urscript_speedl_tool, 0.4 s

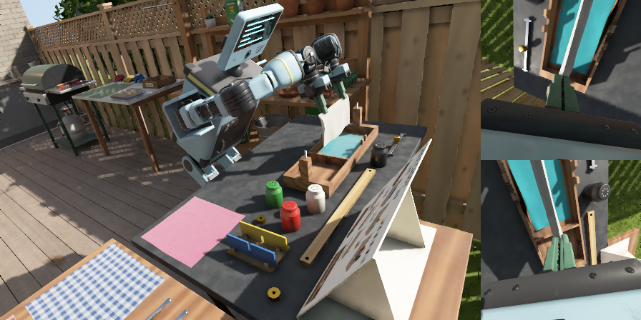R 248 416 1082, 27 94 -21, 74 -34 -58, 2. L 359 418 1217, 27 94 -21, -74 34 58, 2. Base. Camera 1425, -8 47 88, 99 17 0

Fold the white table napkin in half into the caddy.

speedl(in_tool([0.015, 0.123, 0.057, -0.26, 0.00, 0.00]), a=5) # right
rq_move(252) # right
speedl(in_tool([-0.016, -0.124, 0.057, 0.26, 0.00, 0.00]), a=5) # left
rq_move(245) # left
set_base([0.000, 0.000, 0.000])
